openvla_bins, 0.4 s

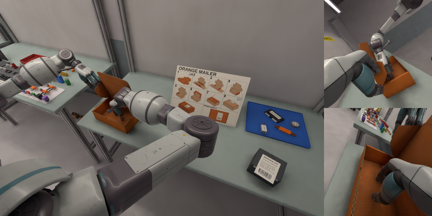R -275 51 1024, 4 71 70, -64 -52 56, 45, tips 21 25 153, 30 89 154, 6 91 154. L -420 -128 1008, 40 77 50, -78 0 62, 42, tips 21 -25 153, 30 -88 154, 6 -87 154. Base. Camera 772, -3 -71 -71

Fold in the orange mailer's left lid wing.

128 128 128 128 128 128 97 128 129 128 127 129 128 128 128 128 114 127 128 128 128 128 98 128 128 128 128 127 129 128 127 129 128 128 128
